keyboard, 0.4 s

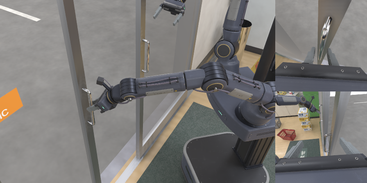R 145 652 1339, -54 43 -73, -81 -4 58, 110. L -192 817 853, -72 64 25, 33 0 94, 35. Camera 1789, 0 65 76, 100 0 0

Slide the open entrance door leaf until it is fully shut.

L> a5 f4 w2
